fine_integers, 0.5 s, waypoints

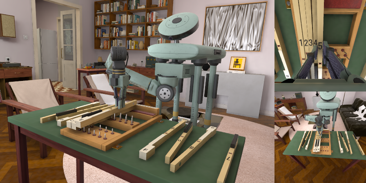R 599 -25 987, -5 0 -100, -17 99 1, 14. Base. Camera 1246 670 1229, -73 -66 -18, -67 74 4
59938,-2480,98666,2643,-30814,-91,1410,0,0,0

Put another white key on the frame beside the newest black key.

59908,-2490,96871,2510,-30824,-92,25,2,0,0
